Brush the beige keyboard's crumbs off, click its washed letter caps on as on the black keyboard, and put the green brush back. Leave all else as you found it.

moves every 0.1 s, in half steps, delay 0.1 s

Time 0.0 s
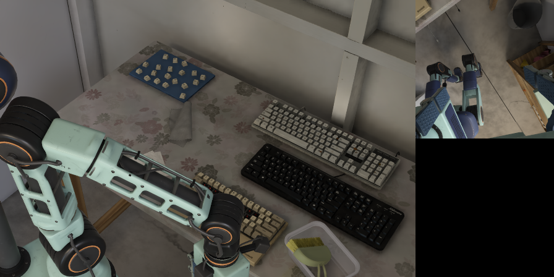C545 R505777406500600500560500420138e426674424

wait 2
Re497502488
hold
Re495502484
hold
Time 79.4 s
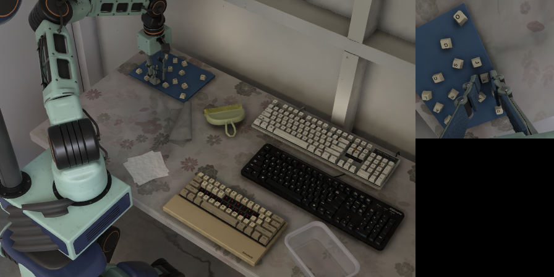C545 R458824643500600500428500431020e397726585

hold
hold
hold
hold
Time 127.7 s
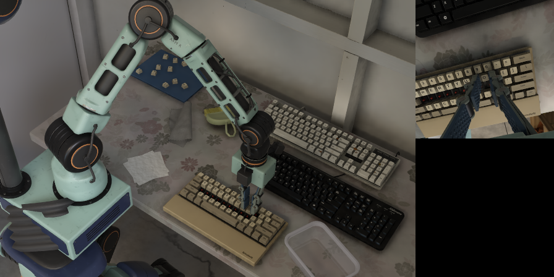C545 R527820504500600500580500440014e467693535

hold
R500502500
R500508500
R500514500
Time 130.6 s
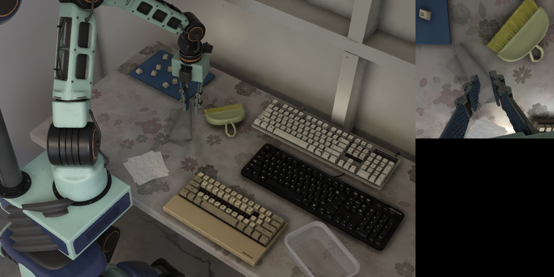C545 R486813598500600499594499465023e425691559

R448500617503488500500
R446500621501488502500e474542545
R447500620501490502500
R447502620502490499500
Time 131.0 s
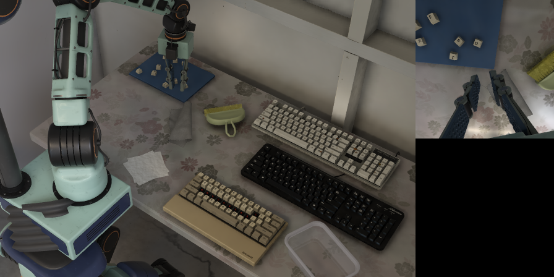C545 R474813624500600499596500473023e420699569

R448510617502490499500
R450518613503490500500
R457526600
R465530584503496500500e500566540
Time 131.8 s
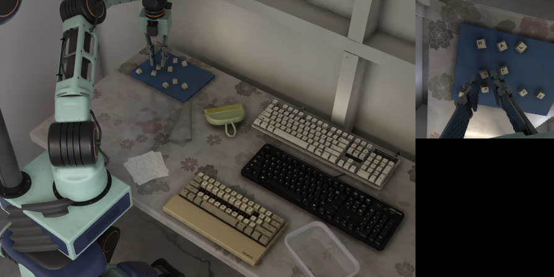C545 R457821661500600500598500482023e418724587

hold
hold
hold
hold
R501502502500494500500
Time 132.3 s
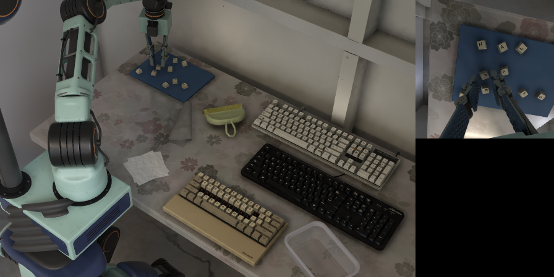C545 R458821661500600500598500482023e418724587

R500506503500490500500
R500510503500488500500
R500512500500490500500
R500512500
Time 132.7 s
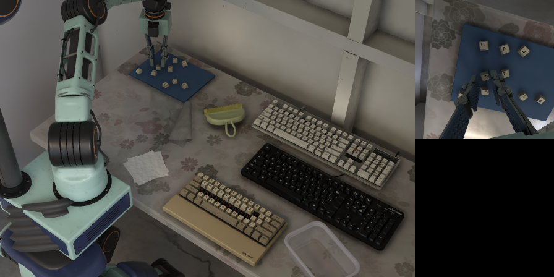C545 R457822661500600500599500488023e419725587

R500510500
hold
hold
R500500500500500500477
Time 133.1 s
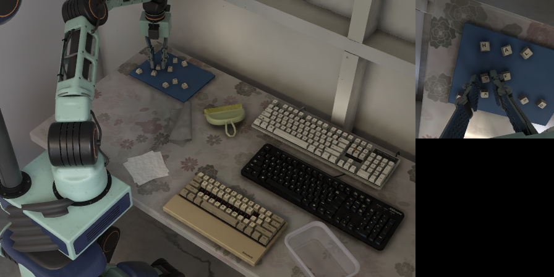C545 R457824661500600500600500490023e419725587

hold
hold
hold
hold
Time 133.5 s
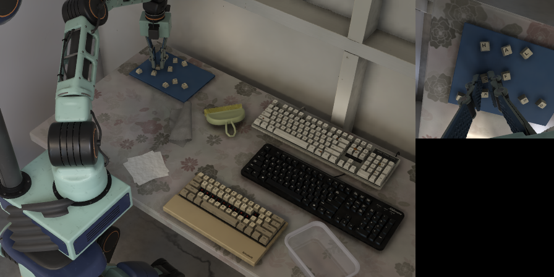C545 R457824661500600500600500490014e419725587

hold
hold
hold
R500494500
R502490499
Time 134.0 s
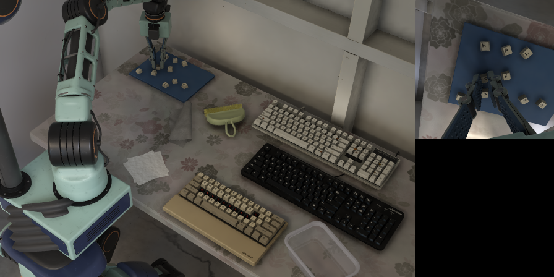C545 R457824661500600500600500490013e419726587

R502482496
R504476489500498500500
R512468473500494500500
R523466450500490500500
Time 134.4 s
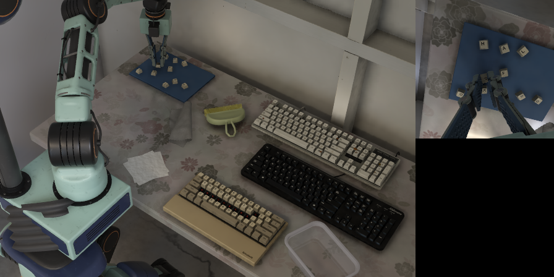C545 R458820660500600500600500491013e419723586

R535470424500486500500
R547476402497482500500e502432453
R552486389497478500500e508436451
R552494386498478501500e516440451
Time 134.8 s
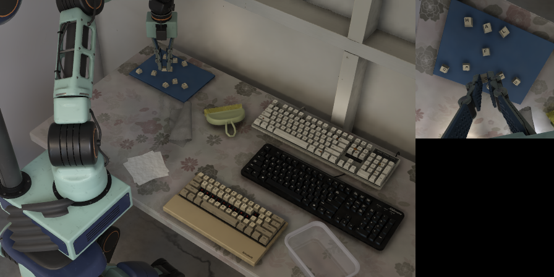C545 R465814644500600501600500501013e419709577

R554498385500478500500
R555498384499478498500
R554500385497478500500
R553500388497478500500
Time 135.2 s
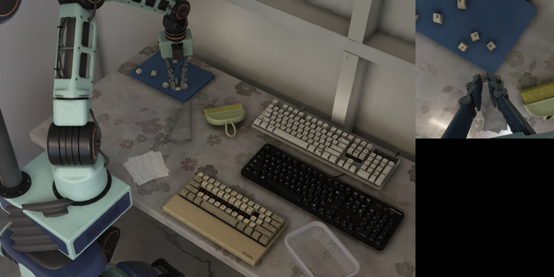C545 R477813619500600501598500518013e424696565

R555500386497478500500e530470453
R554500385497478500500e529474456
R555500384500478500500e532476453
R555498384500478500500
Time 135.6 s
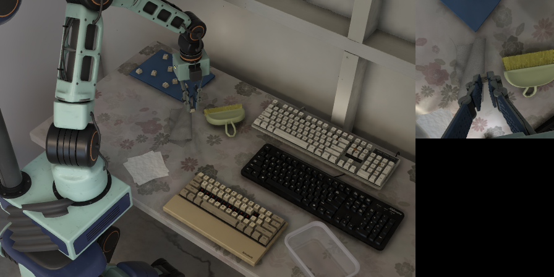C545 R489813593500600500594500535013e431689554

R555500384499476498500
R555500384497476500500
R555500386497478500500
R554500385500478500500
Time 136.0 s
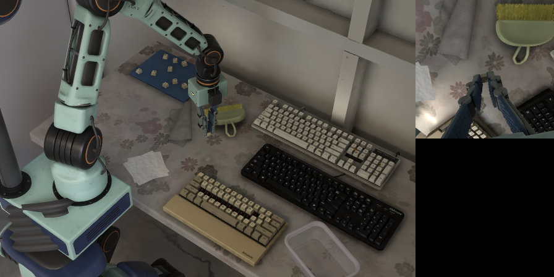C545 R501813567500600501586500551013e440684543

R554500385500478500500e536498468
R555500384499478498500
R555500384497476500500
R555500384499478498500
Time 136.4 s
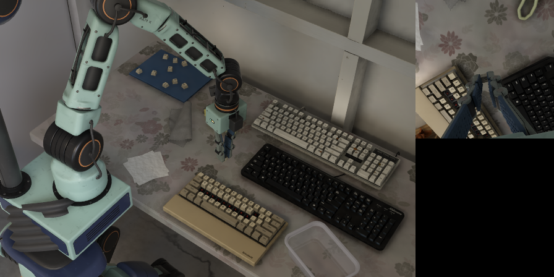C545 R512813542500600501577500564013e448683535

R555506386499478498500
R552512389499480498500
R547516400499486498500
R541518414499490498500
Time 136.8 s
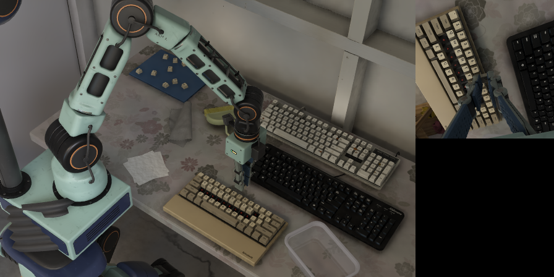C545 R524814516500600501565500576013e459686527

R528516441499492498500e536514471
R518512464e521506472
R508506484
R502502496
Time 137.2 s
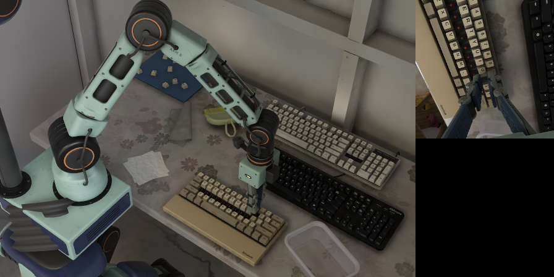C545 R531818502500600500561500579013e468689520

hold
hold
R500502500
R500504500
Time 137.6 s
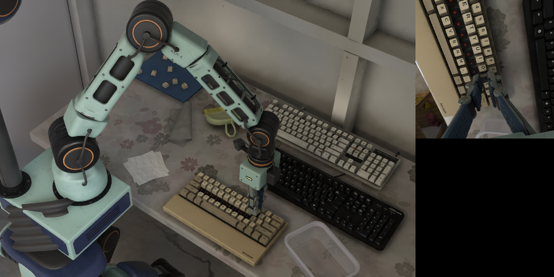C545 R531818501500600500561500579013e468689520

R500508500
R500512500e507502490
R500510500e506502485
R500506500500500500510e503502488
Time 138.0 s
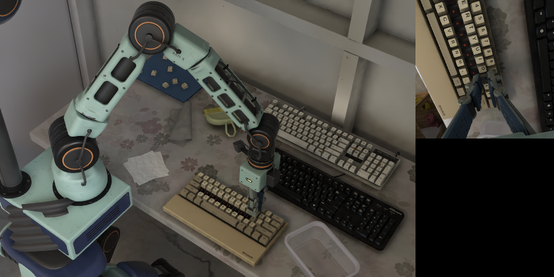C545 R531820501500600500561500579013e469689519

R498504501500498500507e501500494
hold
hold
R500500500
R500496500
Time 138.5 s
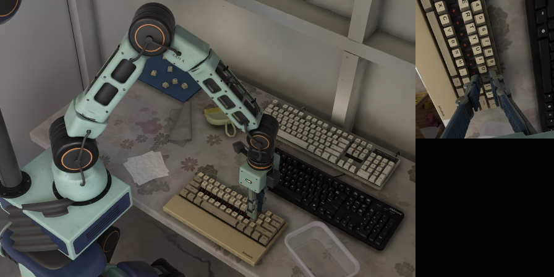C545 R531820501500600500560500580021e469689518

R500492500500500500480
hold
hold
hold
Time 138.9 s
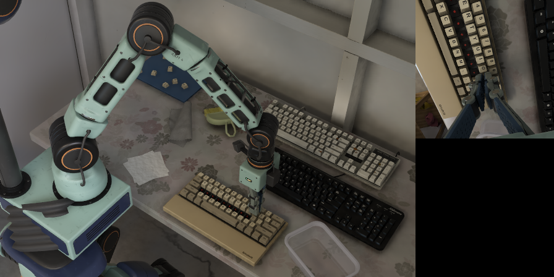C545 R531819501500600500560500580000e469689517

hold
R500508500
R500516500
R500518500
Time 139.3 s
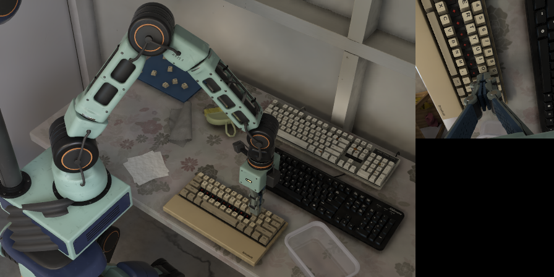C545 R531820501500600500560500580000e469689517

R500516500
R500518500
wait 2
R500510500
R500502503
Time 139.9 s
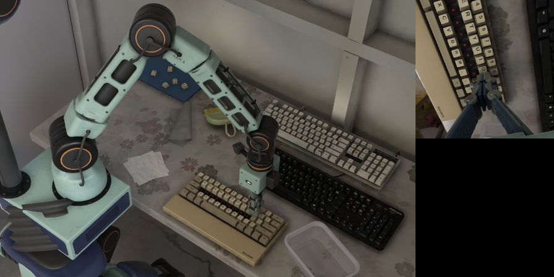C545 R531821501500600500560500580000e470690517

R496488511500506500500
R491472524500512500517
R482464549500522500500
R475468574500532500500
